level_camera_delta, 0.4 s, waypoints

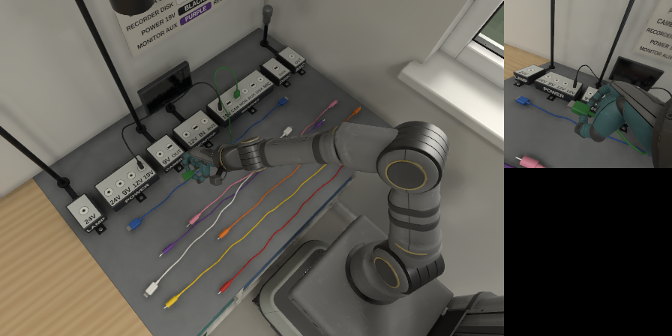R -124 749 347, -42 86 -29, -66 -7 75, 8, tips 15 24 91, 15 52 92, 6 37 55. Base. Camera 1655, 4 90 44, 100 -5 0

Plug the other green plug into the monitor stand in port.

R503476532532476508492t502522486i505478484m500501498 B500501500
